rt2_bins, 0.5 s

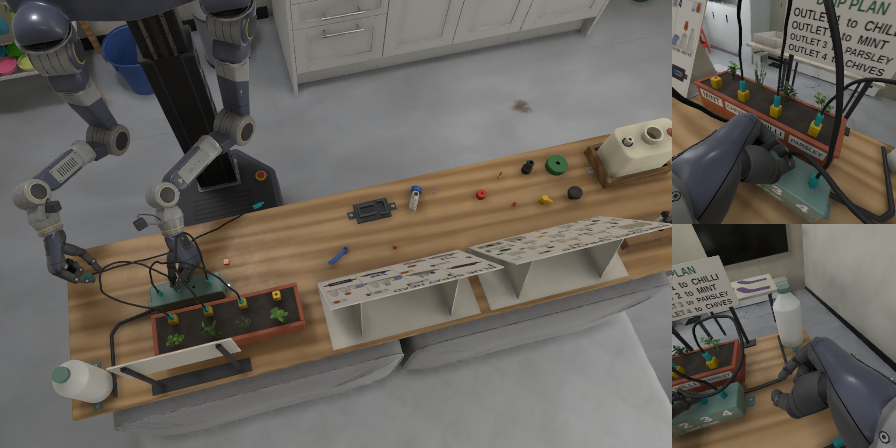R 527 -272 963, 35 62 -70, 87 -50 0, 7, tips 15 32 124, 16 63 126, 7 44 74, -10 40 66, -21 39 60. L 585 -85 905, 50 -48 -72, -70 -72 -1, 0, tips 17 -42 124, 17 -52 126, 7 -44 64, -10 -42 57, -22 -41 52. Base. Camera 1092 216 2206, -40 11 -91, 24 97 1

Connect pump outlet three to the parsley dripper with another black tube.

0 128 127 127 122 129 130 237 128 128 128 128 128 128 128 128 128 128 128 128 128 128 128 130 125 144 128 128 128 255 129 125 125 129 131 124 128 127 126 128 128 128 128 128 127 128 128 128
